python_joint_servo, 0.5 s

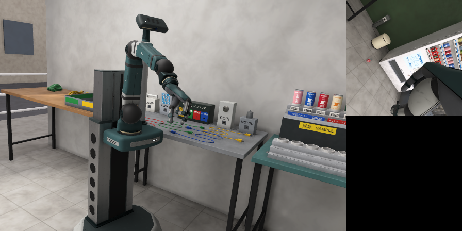R joints 17 -3 110 24 -32, 555 -161 1063, 16 -39 -91, 98 14 12, 20, tips 15 22 124, 15 71 125, 6 44 74. Torso joints 485. Base. Camera 1188 -854 1293, -67 71 -22, 71 70 9
arm.servo_j([0.304, -0.060, 1.921, 0.422, -0.566])
arm.gripper.move(0.020)
arm.move_thumb(0.015, 0.022, 0.124)
arm.move_index(0.015, 0.071, 0.125)
arm.move_middle(0.006, 0.044, 0.074)
torso.move(0.485)
base.move(0.000, 0.000, 0.000)

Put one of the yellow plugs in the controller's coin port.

arm.servo_j([0.302, -0.059, 1.921, 0.421, -0.565])
arm.move_thumb(0.015, 0.022, 0.125)
arm.move_middle(0.006, 0.044, 0.075)
base.move(-0.138, -0.017, 0.245)
